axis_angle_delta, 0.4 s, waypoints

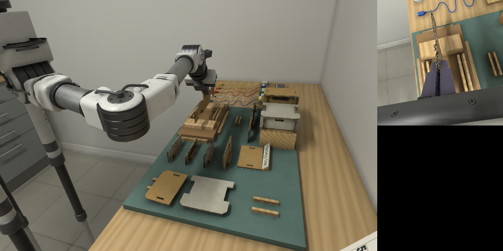R 748 232 152, 25 59 -77, 92 -39 0, 3. Base. Camera 642 -669 481, 3 88 -47, 100 -6 -7

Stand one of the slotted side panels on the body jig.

position: -4.5 1.6 -1.3; gripper: 0.0
base: 0.0 0.0 0.0
